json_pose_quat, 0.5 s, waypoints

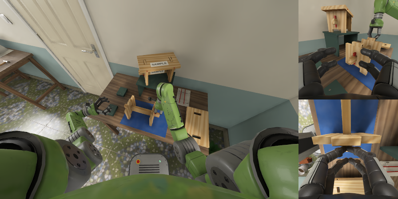R 450 -77 156, 2 5 -100, 95 -31 0, 0, tips 19 -9 147, 18 3 145, -18 6 147, -18 -6 147. L 505 302 175, 42 -91 0, -91 -42 0, 56, tips 18 36 136, 18 -36 136, -18 -36 136, -18 36 136. Base. Camera 102 0 832, 55 -1 -83, -1 -100 0
{"right": {"position": [0.450, -0.077, 0.156], "rotation": [0.014, -0.808, -0.588, -0.024], "gripper": 0.000, "thumb": [0.019, -0.009, 0.147], "index": [0.018, 0.003, 0.145], "middle": [-0.018, 0.006, 0.147], "ring": [-0.018, -0.006, 0.147]}, "left": {"position": [0.505, 0.302, 0.175], "rotation": [0.381, 0.596, -0.379, 0.597], "gripper": 0.056, "thumb": [0.018, 0.036, 0.136], "index": [0.018, -0.036, 0.136], "middle": [-0.018, -0.036, 0.136], "ring": [-0.018, 0.036, 0.136]}, "base": [0.000, 0.000, 0.000]}

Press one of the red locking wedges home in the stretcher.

{"right": {"position": [0.448, -0.077, 0.138], "rotation": [0.014, -0.807, -0.590, -0.020], "thumb": [0.019, 0.025, 0.124], "index": [0.018, -0.040, 0.110], "middle": [-0.018, -0.040, 0.108], "ring": [-0.018, 0.040, 0.108]}, "left": {"position": [0.507, 0.302, 0.174], "rotation": [0.385, 0.596, -0.378, 0.595], "thumb": [0.018, 0.035, 0.136]}}
